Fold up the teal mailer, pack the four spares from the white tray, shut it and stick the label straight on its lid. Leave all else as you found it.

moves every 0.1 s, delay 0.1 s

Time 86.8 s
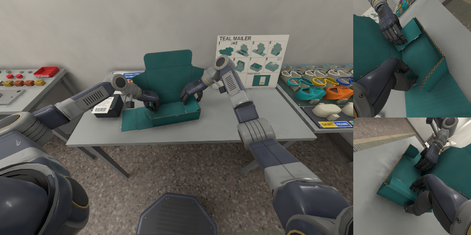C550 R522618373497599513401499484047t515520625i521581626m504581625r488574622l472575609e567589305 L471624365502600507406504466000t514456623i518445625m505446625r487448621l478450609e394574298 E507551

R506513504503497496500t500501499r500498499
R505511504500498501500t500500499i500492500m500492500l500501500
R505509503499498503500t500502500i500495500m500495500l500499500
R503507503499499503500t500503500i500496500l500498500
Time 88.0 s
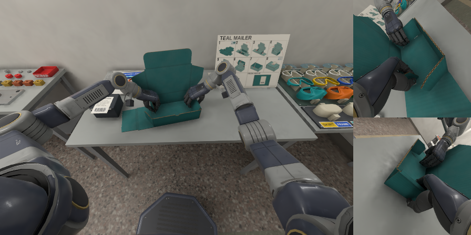C551 R525624374492599515402495479017t516534622i521565624m504566624r488571621l472567609e568590303 L471623364501600504406502466000t514457623i518445626m505446625r487448621l478449609e395573297 E507551

R500499499499500503500t500508498i500494499m500497500r500499500
R500499499500500503500t501510497i500492498m500496499l500498500 L497505499
R500500499500500502500t501511497i499491498m500495499r500499500l500497500
Rt501513496r500498500l500498500
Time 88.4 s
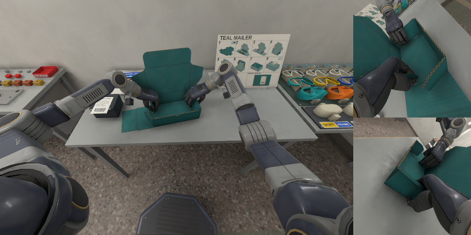C551 R525624374487598514403490479012t516536622i521562625m504563624r488570621l472564609e568590303 L470623364501600502406501466000t514457623i518445626m505446625r487448621l478449609e395572297 E507551

Rt501514495i499491497m500495499l501498499
Rt502515494i500490497m501495498r500498500l501497499
Rt502516494i500490497m501495498r500498500
R499500499500500501500t502517494i500491497r500498500l500499500
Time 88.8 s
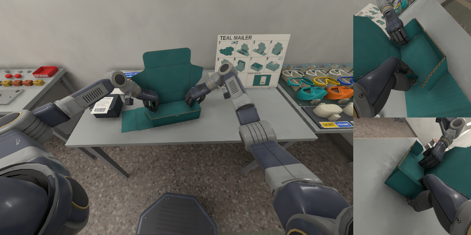C551 R526624374487598513403490479007t516538622i521559624m504561624r488567621l473562609e568590303 L470623364501600502406501466000t514457623i518445626m505446625r487448621l478449609e395572297 E507551

Rt502518493i500491497m500495499r500498500l500499500
Rt502518493i500490497m500495499r500498500
R499499499500500501500t502519491i499489496m500494498r500498500l500498500
R499499499500500502500t502521491i499488496m500494498r500498500
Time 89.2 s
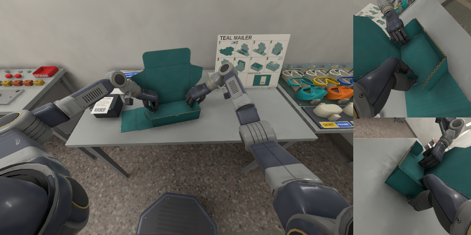C551 R526624374486598513403489479005t516539622i521558625m504559624r488565621l472562609e568590303 L470623364501600502406501466000t514457623i518445626m505446625r487448621l478449609e395572297 E507551

Rt503523490i499487495m500493498r500497499l501497499
R499500499t503524489
Rt503525488i499485494m500492497r500498500
Rt503526487
R499500499502500500500r500499500
R499499498507500500500t503524489i500486495r500498500l501498500
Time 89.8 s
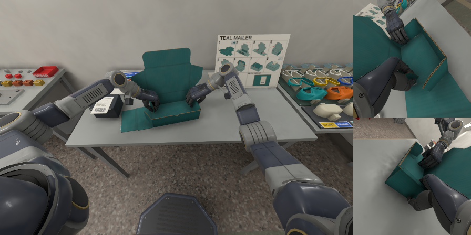C551 R526624374485598513403488478004t515539622i520557625m504559625r488561621l472561609e568591302 L470623364501600502406501465000t514457623i518445626m505446625r487448621l478449609e395572297 E507551

R499499498511500501500t503523490i500487495m501493497 Lt506466480m500513494r501505498l497502500
R499499497512500501500t503521491i499488495
R499498497513501501500t502520492i499489496m500494497l500498500
R499498497514501502500t501518492i499490496
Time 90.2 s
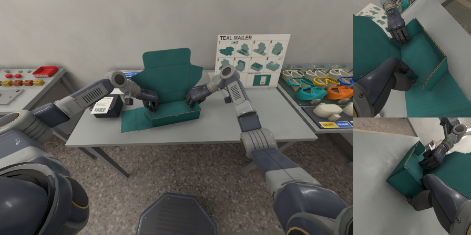C551 R525624374485595526403491477004t516539623i521557625m504559625r488560621l473561609e571597298 L470623364501600502406501465000t514457623i518445626m505446626r487448621l478449609e395572297 E507551

R499499497515501502500t501517493i500491497e509521482
R499499498516501502500t501516494m501495498
R499499498515501502500t501517493i500492497l500498499
R500499498513501501500r500499500
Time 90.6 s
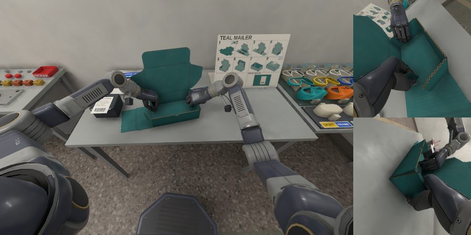C551 R525623373483587547403494476005t516538623i521557625m504558625r488560621l473560610e574606291 L470622364501600502406502465000t514457623i518445626m505446626r487448621l477450609e395572297 E507551

R500500498512501501500t501517493i499493497 Ll499502499
R500501498512500501500l501499500
R500501497513500501500
R500504497514500500500t498519492i499491497m500494497r500499500
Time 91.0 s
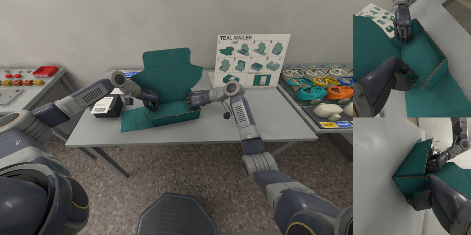C551 R525622373483576563403497477005t518538623i521557625m505558625r488560621l473559609e574614283 L470623364501600502406502465000t514457623i518445626m505446626r487448621l478449609e395572297 E507551

R500506497512500500500 Ll498501499
R501507497508499501500t497520492r500499500l499500500
Rr500499500
Rt496519492m500495498 Lt506467480l498500500
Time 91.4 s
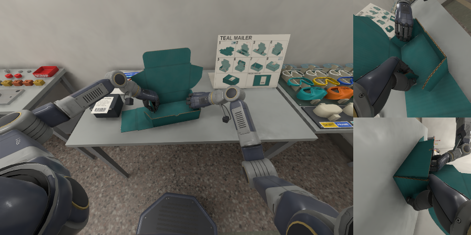C551 R525622374485571569402500478005t519537623i521557625m505558625r488559621l473559609e574616281 L470623364501600502406502465000t514457623i518445626m505446626r487448621l478449608e395572298 E507551

Rt496516493i500492497r500499500l500499500
Rt495515494i500493498m500496498
Rt495514495i500494498 Le505517500
Ri499494498 Le508528499
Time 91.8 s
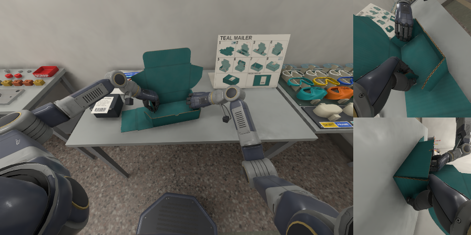C551 R525622374485571569402501478005t518537623i522557625m505558625r488558621l473558609e574616281 L470623364501600502406502465000t514457623i518445626m505446626r487448621l478448608e396575297 E507551

Rm500497498 Le511533498
Rt495513495i499495498 Le513531499
Le514529499
Rm500497499 Le511520500
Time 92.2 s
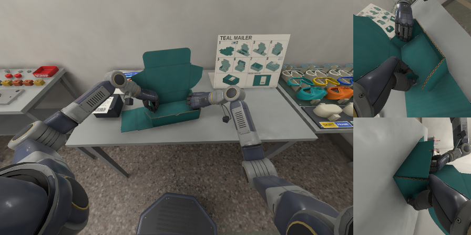C551 R525622374485571569402501478006t517537624i521557625m504558624r488558621l473558609e574616281 L470623364501600502406502465000t514457623i518445626m505446626r487448621l478448608e400588296 E507551

Rt495514494
Rt495515494i500494498m500496499
hold
hold
L499498499t503480491i501513495m500507497r501502499l499500500
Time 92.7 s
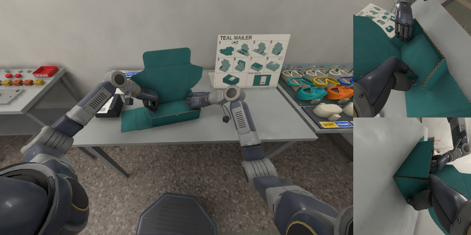C551 R525621374485571569402501478005t517537624i521557625m504558625r488558621l473558609e574616281 L470622364501600502406502465000t514457623i518445626m505446626r487448621l478448608e401589296 E507551

Rt495513495 L499489500t500498500i500501500m500501500r500501500l499500500
R501508499i499495498 L500477501t500501500i500499500m500499500r500499500l500499500
L500468501t500502500i500497500m500497500r500498500l500497500
R500506499502499501500 L500461500t500502499i499496499m500496499r500496500
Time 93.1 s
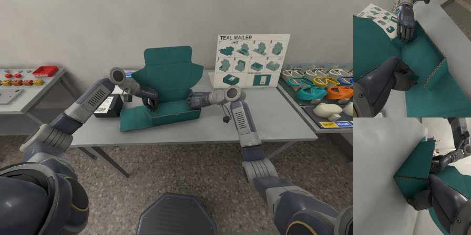C551 R526621373484570570403500477005t516538623i521557625m504557625r488558621l473558609e574616280 L470618364501600500406501465000t514459624i518444626m505445626r487446622l478447609e401587297 E507551

R499503499499500500500 L498457500500499500500t500506500i500493500m500493500r500493500l499493500e498474510
R500501499499500499500t497513495i500492498r500499500 L490459500498496498500t500517500i501486500m500488500r499482501l497483500
R502501499t497513495i500489497m500496498 L483464500496493495500t501527499i502481500m500479500r499481500l496475499
R505502499500501499500 L484475500495489493500t502535498i501478500m500477500r499480500l496470497
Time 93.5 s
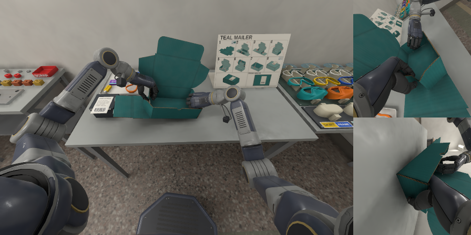C551 R525622373483571569403500476005t516539623i520560626m504558625r488557621l473558609e574616280 L467599363503600497408502462026t513474624i518432626m505434626r487432623l476429610e399577300 E507551

R509502499500502500500 L490486500494486491500t502535497i502475500m500475500r500479499l497472493
R514502498500502500500t497512495i500493497r500499500 L496494500494485490500t501522499i502474499m500476500r500478501l498479492
R521502498500502500500t497511496i500493498m500497499 L497499501495484490500i501482498m500480499r501481500l499485491
R527502497500503500500t497511496i500494498m500498499 L497502501496484491500t500501501r501487499
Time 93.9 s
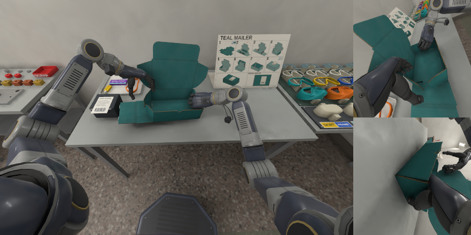C551 R530622373486571569402500479005t515537624i521558625m504557625r488556621l473558609e576616279 L464593364518598491418510443096t516512622i521398625m505401626r487403623l473397603e396580296 E507551

R532502496501504500500t498512495r500499500 L497504501497484491500t499500500i500498499r501493498l498493495e494514485
R536502496501504500500t497511496 L497506502498484491500r500496499e494515483
R538502497500505500500t498511496 L498507501499484491500l500503502e496518483
R539501497500505501500t498512496 L498508501499484491500l500506504e497520482
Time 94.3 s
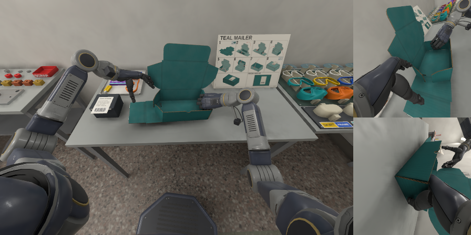C551 R544622372491571570401501486006t514538623i521558625m504558625r488556621l473558609e579618275 L463595365534594493437517424096t515512623i520398625m505394625r487393622l472389598e394587288 E507551

R539501497501505501500 L497509501499484491500e499520482
R537501497501505500500t499513495r500498499 L497509501499484491500e501520481
R534501497500505500500 L498509501499484491500e502520481
R530502497500504500500 L498510501499484491500e503520482
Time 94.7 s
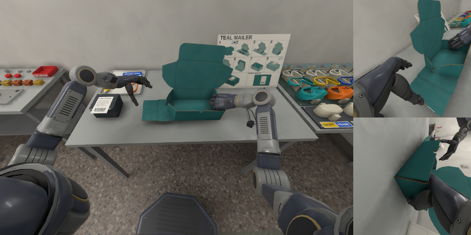C551 R558622371495571570400500493006t514538623i521558625m504558625r488556621l473558609e582618273 L462598366546589501458523412096t515512623i521398625m505394625r487393622l472397603e393594282 E507551

R524501498501503500500 L498510501500484491500
R517501499 L497510501500484491500
R511501499501501501500 L498511500499484492500
R506501499501501504500 L498511500499484492500
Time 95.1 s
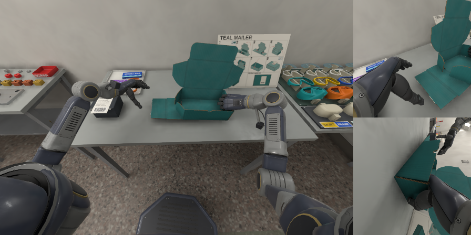C551 R568622370499571570400501498006t514538623i521558625m504558625r488557621l473558609e584618272 L461603367557581513484526405096t515512623i521398625m505394625r487393622l472397603e396603273 E507551

R503501499501500506500 L499513501499484491500
R503501499501500507500 L499516501499483491500
R503501499500500507500 L500521500499484492500
L501533499500489494500e527525478
